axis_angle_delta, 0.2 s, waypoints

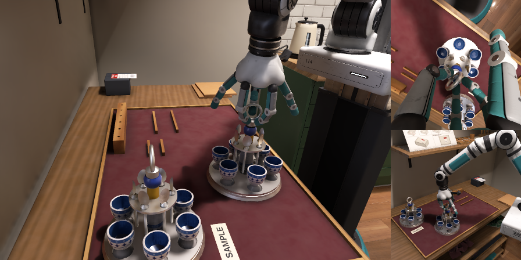R 555 156 188, -9 -13 -99, 58 80 -16, 23, tips 0 -19 146, 97 -32 142, 13 15 147, -11 16 146, -91 -29 144. Base. Camera 937 601 431, -42 -79 -45, -89 45 4

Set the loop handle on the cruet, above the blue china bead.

position: 0.2 0.6 0.5; rotation: -0.75 0.67 -0.01 4.5; gripper: 4.2; thumb: 0.0 -1.1 0.1; index: 1.2 -0.3 -0.9; middle: 0.6 0.9 0.0; ring: -0.7 0.9 0.0; little: -1.5 -0.5 -1.0
base: 0.0 0.0 0.0
